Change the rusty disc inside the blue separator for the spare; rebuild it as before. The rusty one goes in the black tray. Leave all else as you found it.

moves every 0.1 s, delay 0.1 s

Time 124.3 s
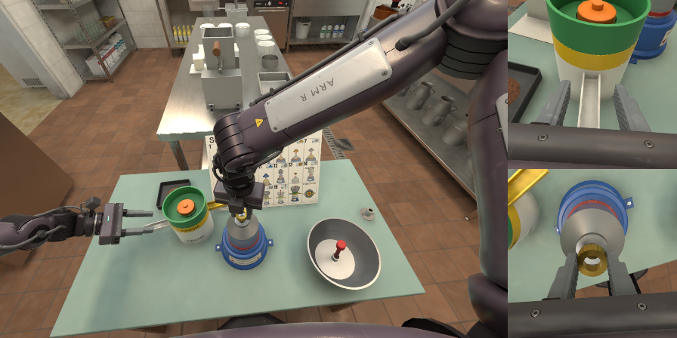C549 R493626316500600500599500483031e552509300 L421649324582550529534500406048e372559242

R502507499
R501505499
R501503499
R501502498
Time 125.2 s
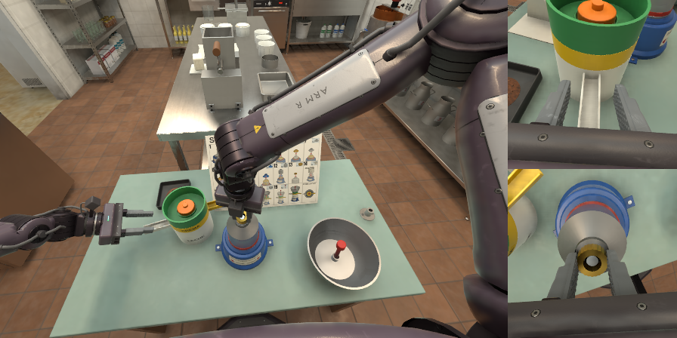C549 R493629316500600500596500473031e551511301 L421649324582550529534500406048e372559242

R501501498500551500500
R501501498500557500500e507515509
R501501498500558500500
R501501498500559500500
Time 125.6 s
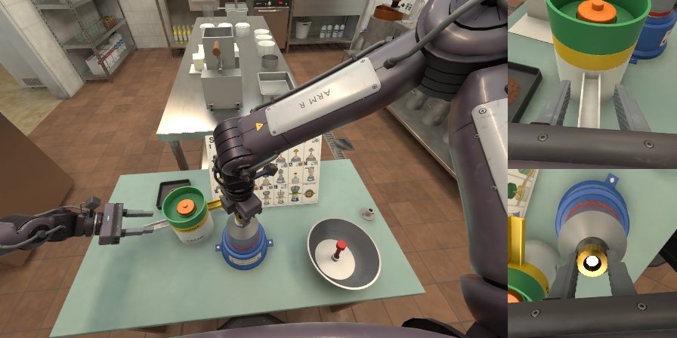C549 R493629316500600500543500410031e555518306 L421649324582550529534500406048e372559242

R501501498500559500500
R502501498500558500500
R502501498500556500500e504516507
R502501498500543500500
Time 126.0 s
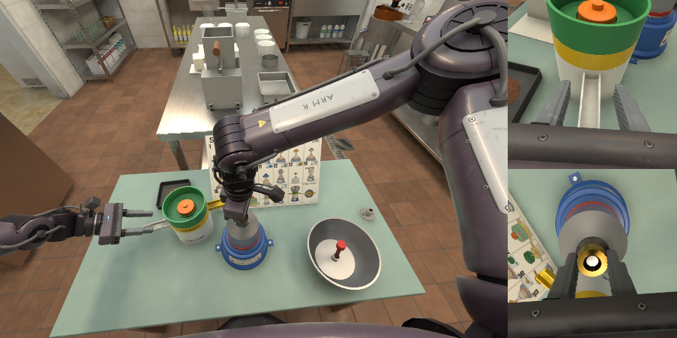C549 R493629316500600500459500409031e559525309 L421649324582550529534500406048e372559242

R501501498500528500500
R501501498500521500500
R501501498500520500500
R501501498500520500500
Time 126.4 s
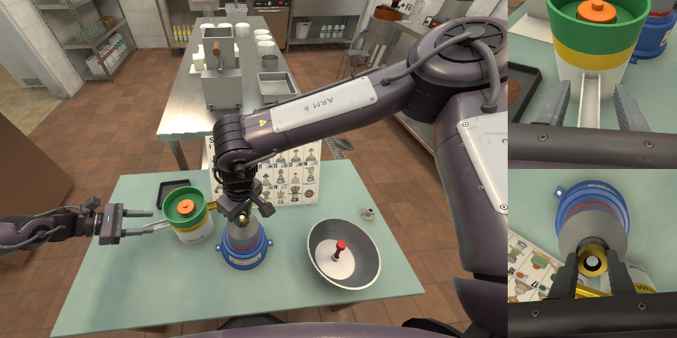C549 R493629316500600500431500427031e560527310 L421650324582550529534500406048e372559242

R501501498500522500500
R501501498500536500500e501509503
R501501497500551500500
R501501497500557500500e501511503
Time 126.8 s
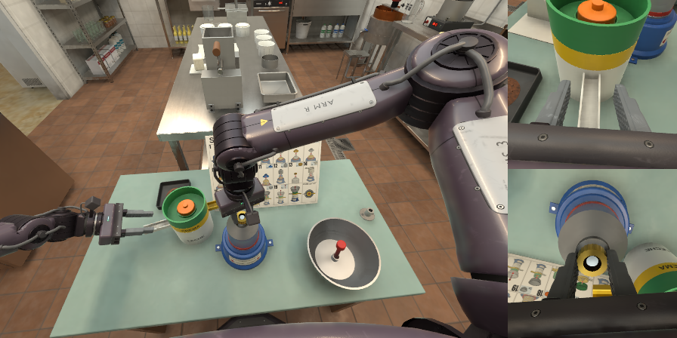C549 R493629317500600500406500466031e561530311 L421650324582550529534500406048e372559242

R501501497500558500500e499503501
R501501497500559500500
R501501497500556500500e497500500
R501501498500542500500
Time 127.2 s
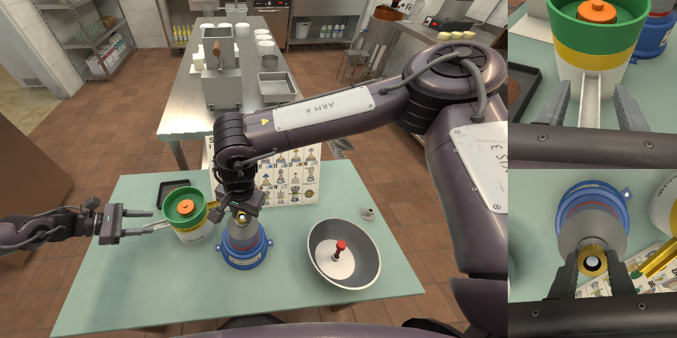C549 R493629316500600500419500559031e562532311 L421649323582550529534500406048e372559242

R501501498500527500500
R501501498500521500500e498503501
R501501498500520500500
R501501498500520500500e497499500
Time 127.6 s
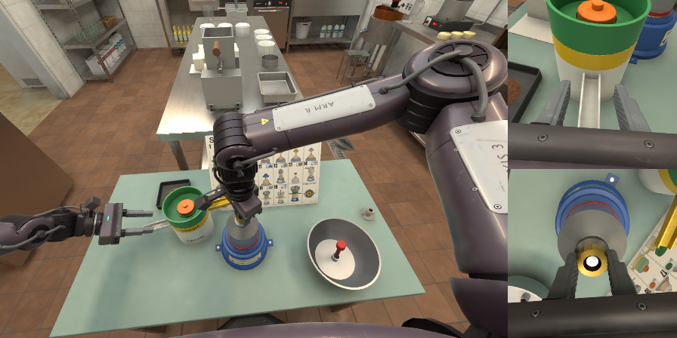C549 R493629316500600500445500584031e562533312 L421649324582550529534500406048e372559242

R501501498500523500500e496496499
R501501498500536500500
R501501498500550500500e499504501
R501501498500557500500e499502501
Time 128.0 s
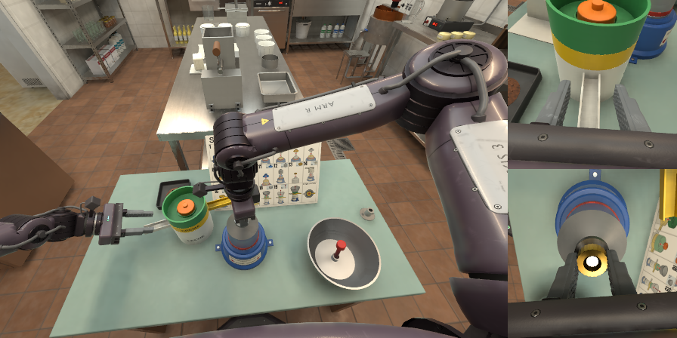C549 R493629316500600500496500600031e562533311 L421649324582550529534500406048e372559242

R501502498500558500500e497499500
R501502498500559500500e497500500
R501502498500556500510
R501502498500543500500
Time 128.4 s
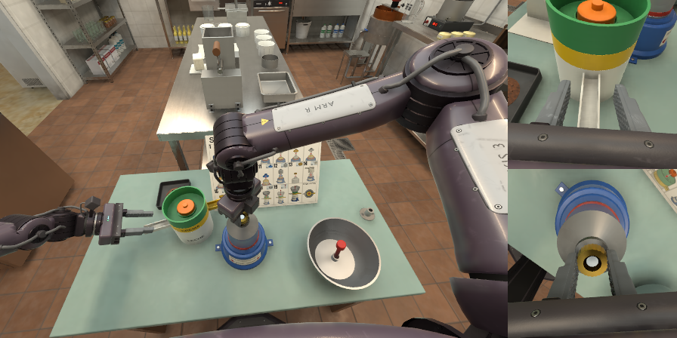C549 R493629317500600500573500568031e562533312 L421649324582550529534500406048e372559242

R501502498500527500500
R501502498500511500500
R501500499500499500500
R501499499500494500500
